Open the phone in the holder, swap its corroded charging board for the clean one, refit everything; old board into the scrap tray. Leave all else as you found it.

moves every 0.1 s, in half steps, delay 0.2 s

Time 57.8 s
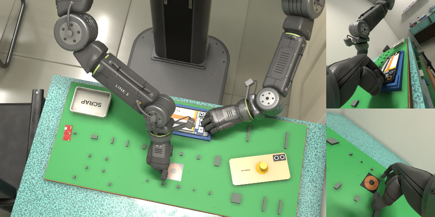C571 R497855332515599497478500402026t513513591i513566592m505537563r491534556l482533550e439791403 L522857362449586495582551526000t517463567i514459605m505464563r492466555l481467550e590811433

R566496601i500501499r501500500e507520514
R570500606499498503500t501507498i500499499m500500498r500500498l500500499e515526518
R565500600499498503500t500500499i500498500m500501500r499500500l499500500e522524518 Li500502499
R559502589t500498500i500498499l499500500e523522515
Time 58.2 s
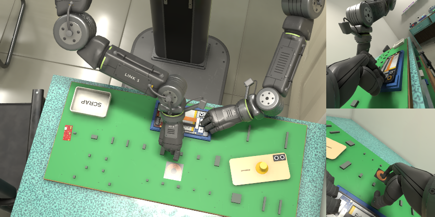C571 R507853347514599497479500402023t514516590i513566592m505536562r492534555l482533550e439794405 L522857362449586495582551526000t517463567i514460604m505464563r492466555l481467550e590811433

R544508567t499500500i501496499m500500499r500500499l500500499e523520515
R530514546t500503500i501495499m500500497r500500497l501501498e520524518
R516514526e513520517
Rt500499500i499502501m500500502r500500502l501500501
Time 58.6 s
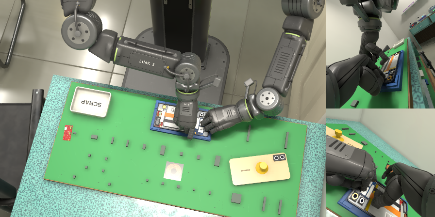C571 R515855360513599496480499402020t513517590i514561590m505537561r492534554l482533549e443798408 L522857362449586495582551526000t517463567i514460605m505464563r492466555l481467550e590811433

Rr500500502l500500501 Li500501499
Li500501499
Rr500500501l500500501 Li500500499
hold
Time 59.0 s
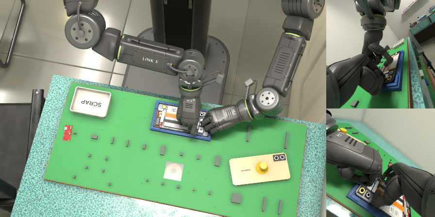C571 R516856361513599497480499402021t513516590i514563591m505537562r492533555l482533550e443799409 L522857362449586495582551526000t517463567i514460605m505464563r492466555l481467550e590811433

Li499499500
hold
R500500500 Li499498500
hold
Li499498500
Li499498500
Li499497500
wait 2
R503510501 Li499497500
R503520503e509516514
R503524503500498500500e511520519 Li499496500
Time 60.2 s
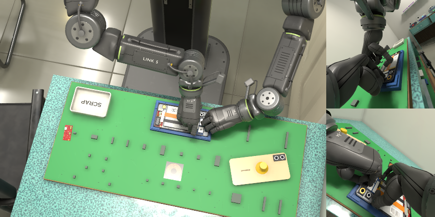C571 R516856361513599497480499402021t513516590i514563591m505537562r492533555l482533550e444799409 L523858362449586495582551526000t517463567i514458605m505464563r492466555l481467550e590811433

R501520502e508520521
R500512500
hold
hold
